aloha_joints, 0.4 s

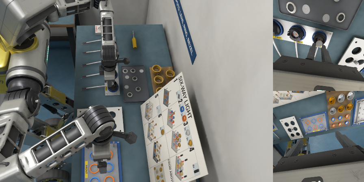R joints 14 110 9 115 -62 102 -153, 301 -390 311, 0 0 -100, 0 -100 0, 110. L joints 89 27 -105 116 82 -76 90, 343 58 55, 0 0 -100, 0 -100 0, 20. Torso joints 340. Base. Camera 318 -680 1081, 12 55 -83, 99 -11 7
[1.554, 0.464, -1.837, 2.022, 1.434, -1.330, 1.573, 0.18, 0.250, 1.921, 0.151, 2.006, -1.078, 1.778, -2.672, 1.00, 0.340, 0.000, 0.000, 0.000]

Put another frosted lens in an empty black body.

[1.555, 0.453, -1.869, 2.003, 1.427, -1.299, 1.564, 0.17, 0.249, 1.924, 0.154, 2.004, -1.075, 1.779, -2.673, 1.00, 0.339, 0.000, 0.000, 0.000]
